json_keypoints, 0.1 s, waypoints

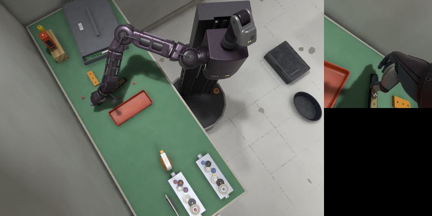R 168 -646 917, 0 0 -100, 30 -95 0, 12, tips 14 22 91, 14 57 91, 5 37 62, -8 34 56, -18 33 50. Base. Camera 558 -317 2234, -25 1 -97, 6 100 0
{"arm": {"points": [168.0, -646.5, 1036.5, 163.4, -630.7, 916.6, 173.1, -661.5, 916.5], "thumb": [14.3, 21.8, 90.9], "index": [14.4, 56.6, 91.4], "middle": [5.4, 36.6, 62.2], "ring": [-8.1, 33.6, 55.5], "little": [-17.7, 33.0, 50.0]}, "base": [0.0, 0.0, 0.000]}

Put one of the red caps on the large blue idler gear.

{"arm": {"points": [133.3, -721.5, 1034.2, 132.0, -705.6, 914.2, 134.2, -737.4, 914.2], "index": [14.6, 56.1, 91.3], "middle": [5.4, 36.6, 61.8], "ring": [-8.1, 33.5, 55.5], "little": [-17.2, 32.1, 48.8]}}
